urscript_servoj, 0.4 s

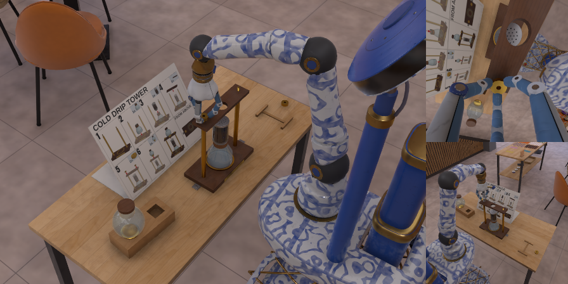R joints 18 11 26 100 -5 70 -157, 472 31 308, 0 0 -100, -97 25 0, 23, tips 0 -17 146, 19 11 146, -16 10 146. Torso joints 471. Base. Camera -211 1041 1435, 38 -59 -71, -84 -55 1
servoj([0.3225, 0.1998, 0.4557, 1.7374, -0.0908, 1.2266, -2.7326])
rq_move(214)
set_thumb([0.000, -0.017, 0.146])
set_index([0.019, 0.011, 0.146])
set_middle([-0.016, 0.010, 0.146])
set_torso([0.471])
set_base([0.000, 0.000, 0.0000])

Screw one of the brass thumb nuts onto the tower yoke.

servoj([0.3165, 0.2054, 0.4502, 1.7484, -0.0924, 1.2113, -2.6914])
rq_move(241)
set_thumb([0.000, -0.008, 0.142])
set_index([0.005, 0.003, 0.139])
set_middle([-0.002, 0.004, 0.140])
